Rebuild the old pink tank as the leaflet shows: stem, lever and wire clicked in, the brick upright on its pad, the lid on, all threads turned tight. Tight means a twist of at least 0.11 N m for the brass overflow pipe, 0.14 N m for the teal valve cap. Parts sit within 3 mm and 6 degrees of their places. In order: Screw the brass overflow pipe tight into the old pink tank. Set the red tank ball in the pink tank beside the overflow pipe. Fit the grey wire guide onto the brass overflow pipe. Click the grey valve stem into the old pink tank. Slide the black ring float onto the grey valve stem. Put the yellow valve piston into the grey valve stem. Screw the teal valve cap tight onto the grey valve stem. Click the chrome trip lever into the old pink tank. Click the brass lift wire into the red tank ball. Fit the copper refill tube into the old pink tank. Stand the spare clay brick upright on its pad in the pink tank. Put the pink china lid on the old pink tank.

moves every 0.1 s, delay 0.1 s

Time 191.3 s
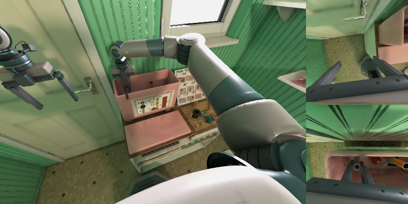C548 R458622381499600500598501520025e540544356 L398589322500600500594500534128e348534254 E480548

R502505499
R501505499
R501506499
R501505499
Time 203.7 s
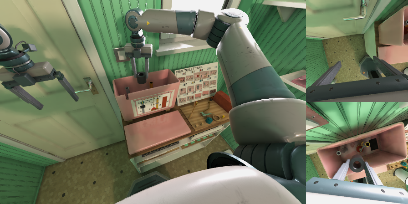C548 R478592378500600499600500492056e557528355 L398589322500600500594500534128e348534254 E480548

R445511507501495501500e440509498
R460512506502496501500e455508497
R478517504502497501500
R491521503501498501500
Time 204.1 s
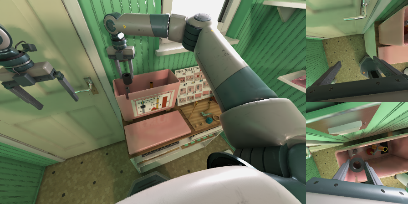C548 R459596380500600500600500498056e540530354 L398589322500600500594500534128e349534254 E480548

R500524501
R501523500
R502516499
hold
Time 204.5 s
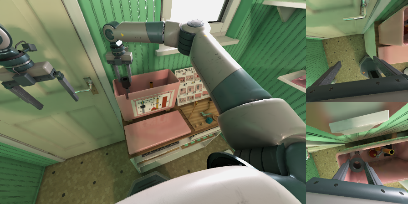C548 R458604380500600500600500499056e539534355 L398589322500600500594500534128e348534254 E480548

hold
hold
hold
hold
hold
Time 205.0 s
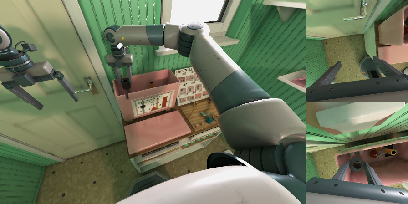C548 R458605381500600500600500499056e540535355 L398589322500600500594500534128e348534254 E480548

R502499500
R503499500
hold
hold
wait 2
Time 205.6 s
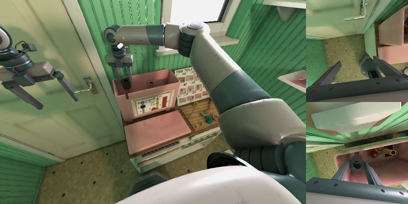C548 R458605381500600500600500499056e540535355 L398589322500600500594500534128e348534254 E480548

R501501499
R501503498
R501505498
R501506499
R501506499
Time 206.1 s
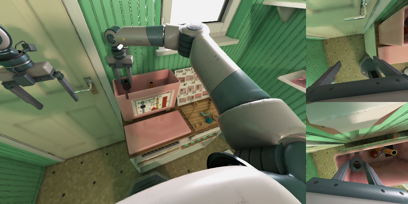C548 R458607381500600500600500499056e540535355 L398589322500600500594500534128e348534254 E480548

R501506499
R502506499
R502506499
R502505499
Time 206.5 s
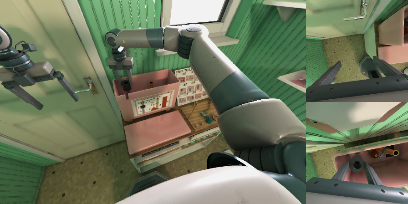C548 R458610381500600500600500499056e540537356 L398589322500600500594500534128e348534254 E480548

hold
hold
hold
R501509499
R501519499
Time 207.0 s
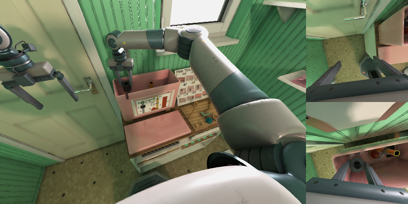C548 R458611381500600500600500499056e540538356 L398589322500600500594500534128e348534254 E480548

R502529499
R502533500
R502533500
R501533499
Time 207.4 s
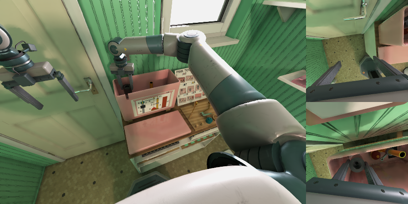C548 R458621381500600500600500499056e540544356 L398589322500600500594500534128e348534254 E480548

R501526499
R501521498
R501514499
R501510499
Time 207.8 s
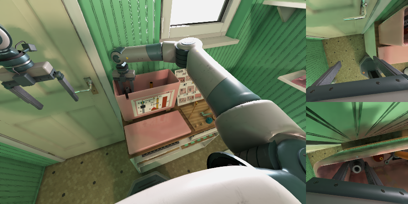C548 R458630381500600500600500499056e539549357 L398589322500600500594500534128e348534254 E480548

R501505499
hold
hold
R502500499500500501512
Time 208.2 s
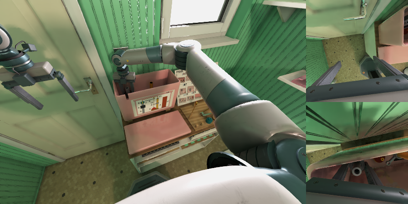C548 R458632381500600500600500499056e539550357 L398589322500600500594500534128e348534254 E480548

hold
hold
hold
R501497500
R501487499
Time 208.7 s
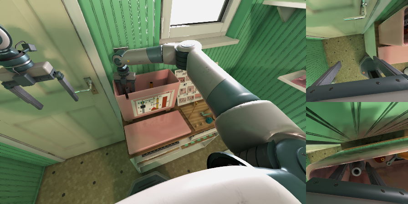C548 R458632380499600500600501499068e540550357 L398589322500600500594500534128e348534254 E480548

R501473499
R501454499
R502440499e498466497
R502434500500502500500
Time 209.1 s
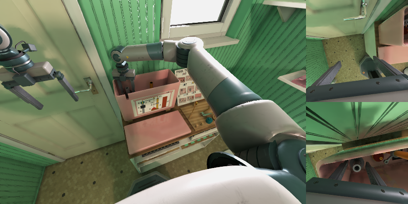C548 R458622380499600500600501499068e541543356 L398589322500600500594500534128e348534254 E480548

R504437499500505499500
R513448498500507499500
R526458496500507500462
R547470494500508500500
